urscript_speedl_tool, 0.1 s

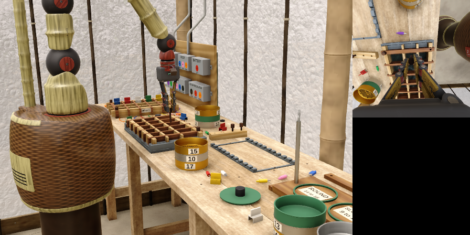R -41 419 1843, 2 100 1, -94 2 -35, 16. Base. Camera 605, -1 25 97, 100 3 0

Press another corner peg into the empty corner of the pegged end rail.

speedl(in_tool([0.019, 0.233, 0.022, 0.00, 0.03, -0.06]), a=5)
rq_move(236)
set_base([0.000, 0.000, 0.00])
